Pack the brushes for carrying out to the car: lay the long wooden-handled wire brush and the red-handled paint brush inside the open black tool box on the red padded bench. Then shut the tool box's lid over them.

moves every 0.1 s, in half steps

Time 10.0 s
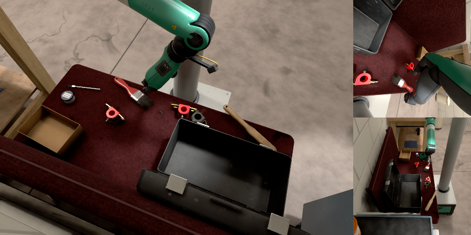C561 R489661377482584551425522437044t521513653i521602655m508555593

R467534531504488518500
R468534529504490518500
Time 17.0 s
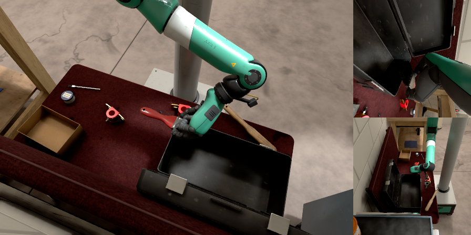C561 R513665335440575529458502409027t521527653i522592654m508556578

R590490442497494497500
R591492446496494495500
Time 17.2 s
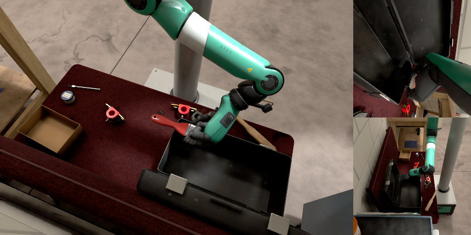C561 R523665329441576527460502408027t521527653i522592654m508556578

R590496449496494495500
R587504452495496491500
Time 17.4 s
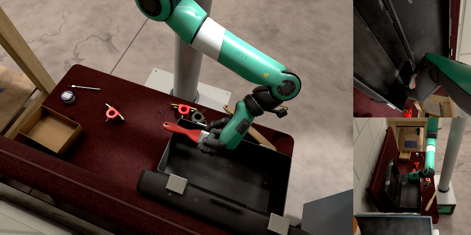C561 R532665323441577525462501408027t521527653i522592654m508556578

R583512458493496488500
R567518467495496487500
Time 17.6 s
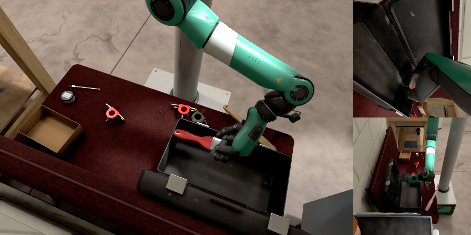C561 R541666319445580523463501407027t521527653i522592654m508556578

R547522477495498487500
R523514487
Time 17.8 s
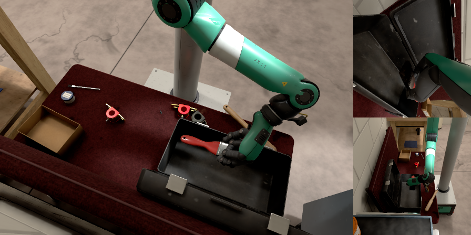C561 R546669316448583521464501407027t521527653i522592654m508556578

R507504495
R500500500
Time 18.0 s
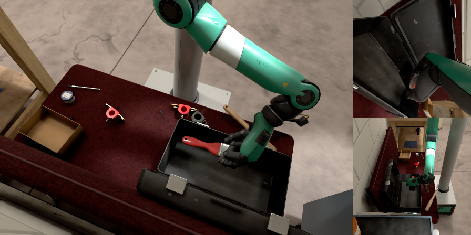C561 R546669316448583521464501407027t521527653i522592654m508556578

hold
R500502500499500498500
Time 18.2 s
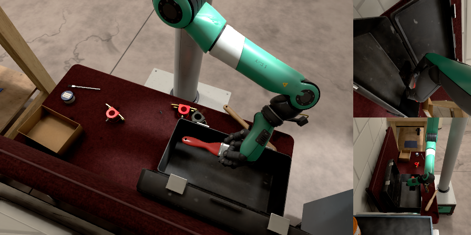C561 R546669316448583521464501407027t521527653i522592654m508556578

R509518495497500492500
R519536489495500487500
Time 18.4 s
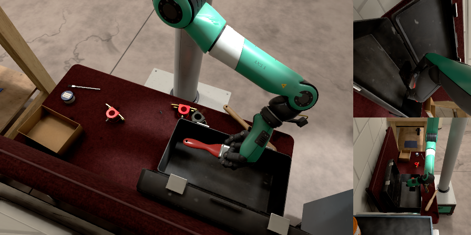C561 R547672315451585520464501407027t521527653i522592654m508556578

R528552484494498483500
R530562483493498479500
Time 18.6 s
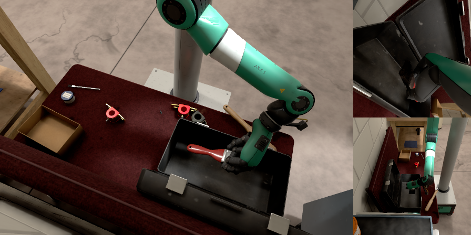C561 R551679313457588518464501407027t521527653i522592654m508556578

R531566485491500480500
R528568490491500482500
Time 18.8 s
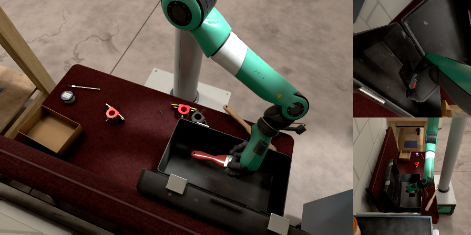C561 R554686312463592515464500407027t521527653i522592654m508556578

R525570493495498485500
R518570496496498489500
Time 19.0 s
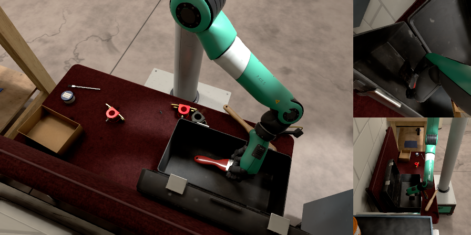C561 R557694311467593513465501406027t521527653i522592654m508556578

R510560498497500492500
R504546499
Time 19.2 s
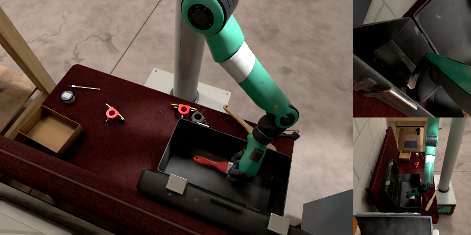C561 R558701311468594512465500406027t521527653i522592654m508556578

R500532500
R498522501
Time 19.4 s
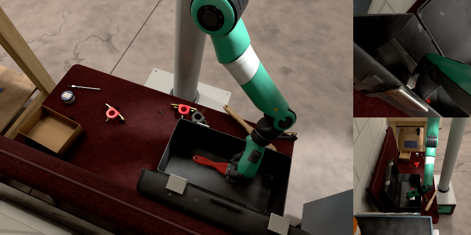C561 R558704311469594512465500406027t521527653i522592654m508556578

R498512501
hold
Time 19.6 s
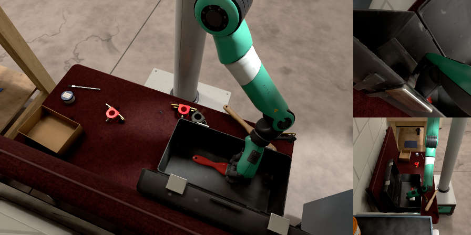C561 R558705311469594512465500406027t521527653i522592654m508556578

hold
R499500503t501516497i502485497
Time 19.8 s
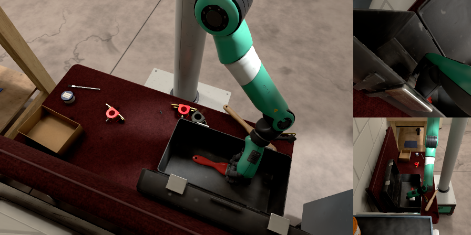C561 R558705311469594512465500406027t521527653i522592654m508556578

Rt500505499i501495499
R496498501t500499500i500501500
